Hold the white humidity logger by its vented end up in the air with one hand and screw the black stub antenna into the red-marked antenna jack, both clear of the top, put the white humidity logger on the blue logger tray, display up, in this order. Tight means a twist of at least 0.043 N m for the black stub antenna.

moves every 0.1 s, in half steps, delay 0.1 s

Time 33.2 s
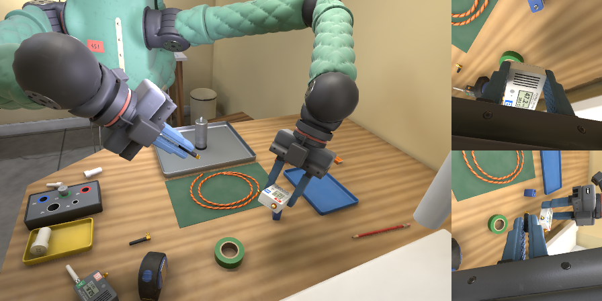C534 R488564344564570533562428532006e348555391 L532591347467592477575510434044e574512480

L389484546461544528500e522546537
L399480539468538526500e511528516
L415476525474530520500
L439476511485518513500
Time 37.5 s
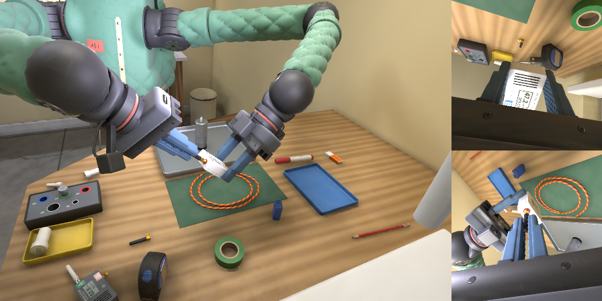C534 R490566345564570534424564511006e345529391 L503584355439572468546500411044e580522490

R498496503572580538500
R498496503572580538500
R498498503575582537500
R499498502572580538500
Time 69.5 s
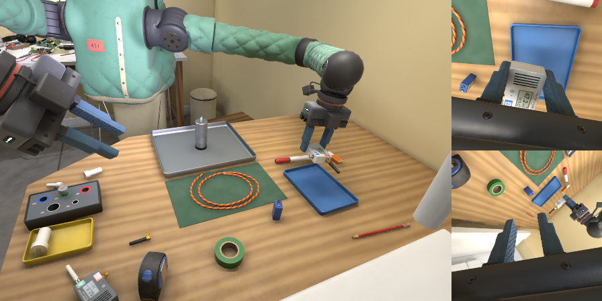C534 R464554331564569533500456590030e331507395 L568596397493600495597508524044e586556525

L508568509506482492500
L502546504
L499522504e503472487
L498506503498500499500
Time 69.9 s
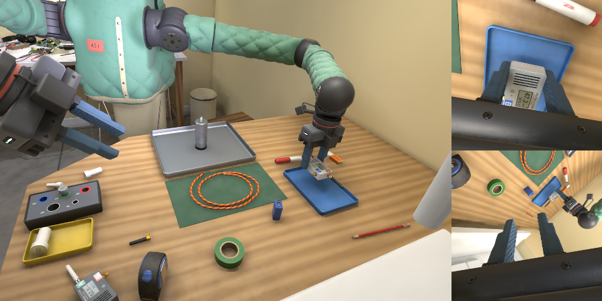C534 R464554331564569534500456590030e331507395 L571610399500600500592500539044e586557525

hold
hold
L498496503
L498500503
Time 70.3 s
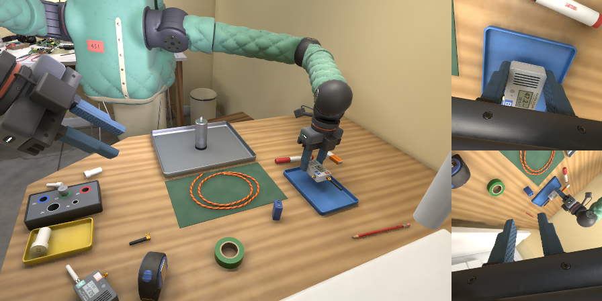C534 R464554331564569534500456590030e331508395 L571611399500600500592500539044e586556525

L498506503
L498514503
L498522503
L498524503500498500500
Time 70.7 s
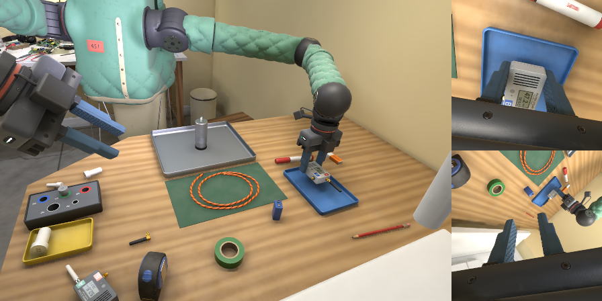C534 R464554331564569534500456590030e331508395 L571613399500600500592500539044e586556525

L498520503
L498512503500500500500
L498506503
L498500503500500500512
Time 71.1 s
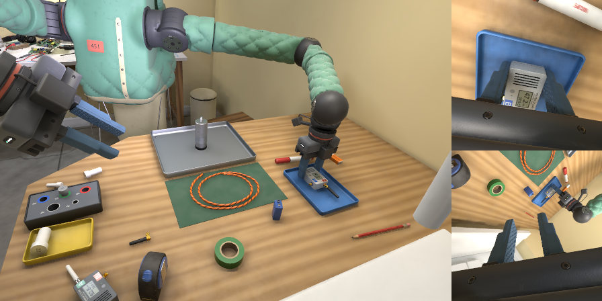C534 R464554331564569534500456590030e331508395 L571618399500600500592500540044e586555525

hold
hold
L499496502
hold
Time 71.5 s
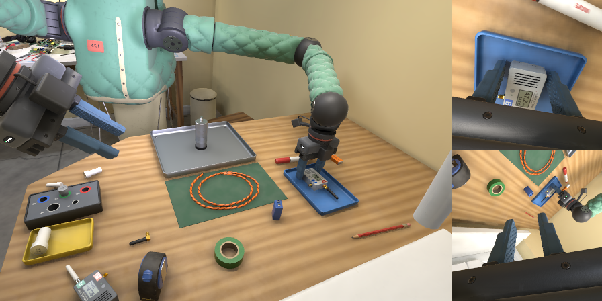C534 R464554331564569534500456590030e331508395 L571619399500600500592500540056e586555525

hold
hold
L498484503
L498468503
L496444502
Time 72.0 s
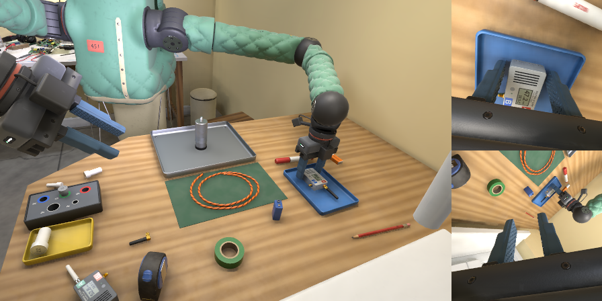C534 R464554331564569534500456590030e331508395 L571617399500600500592500540056e586555525

L496426502
L498414503
L499408502
L498410503
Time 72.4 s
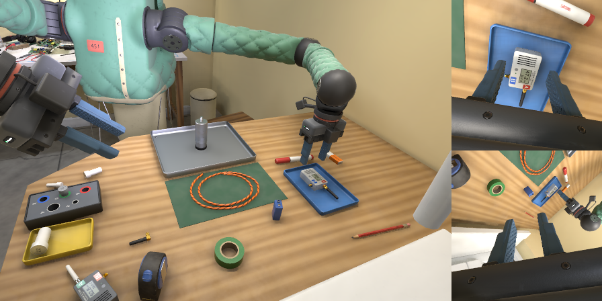C534 R464554331564569534500456590030e331508395 L571603399500600500592500540056e586556525

L498416503
L498436503
L499456502
L499476502
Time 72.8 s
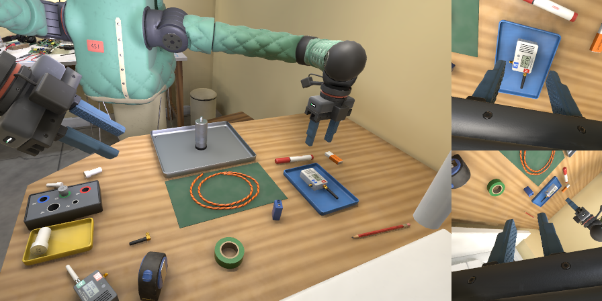C534 R464554331564569534500456590030e331508395 L571588399500600500592500540056e586553524

hold
hold
hold
hold
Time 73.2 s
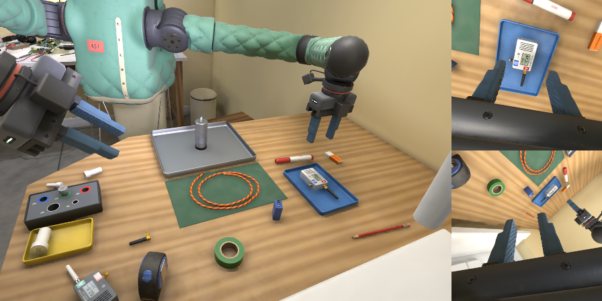C534 R464554331564569534500456590030e331508395 L571586399500600500592500540056e586552523

hold
hold
hold
hold
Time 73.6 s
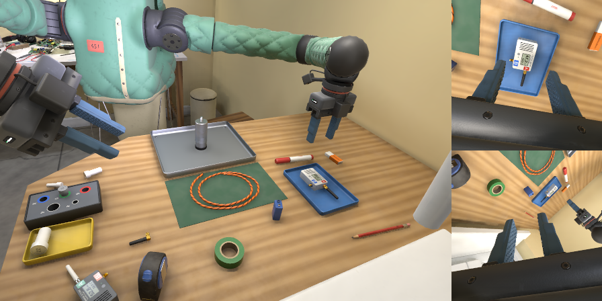C534 R464554331564569534500456590030e331508395 L571586399500600500592500540056e586552523

hold
hold
hold
hold
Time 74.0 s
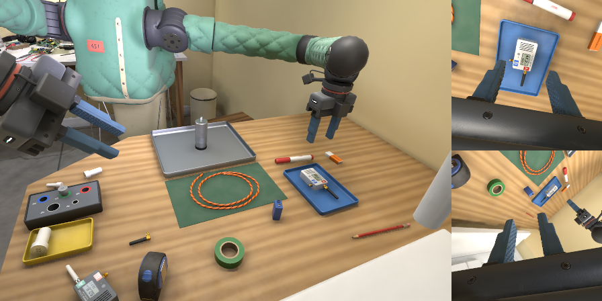C534 R464554331564569534500456590030e331508395 L571586399500600500592500540056e586552523

done
